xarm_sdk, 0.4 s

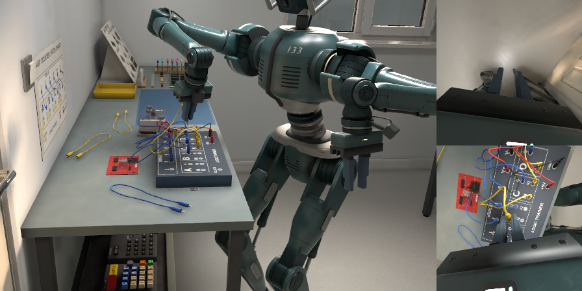R 358 -153 181, -3 -32 -95, -100 10 -1, 10. L 330 463 180, 4 17 -99, 97 -26 -1, 26. Base. Camera 1180 989 628, -60 -72 -36, -78 63 4
right.set_servo_cartesian([358.2, -152.6, 181.1, -179.7, -18.9, -95.6])
right.set_gripper_position(75)
left.set_servo_cartesian([330.1, 463.0, 179.9, -179.7, -9.9, 75.0])
left.set_gripper_position(203)
base.move(0.0, 0.0, 0.0)

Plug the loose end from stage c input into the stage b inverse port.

right.set_servo_cartesian([285.6, -117.2, 162.5, -179.4, -40.2, -68.4])
right.set_gripper_position(0)
left.set_servo_cartesian([330.1, 463.3, 179.5, -179.7, -9.9, 75.0])
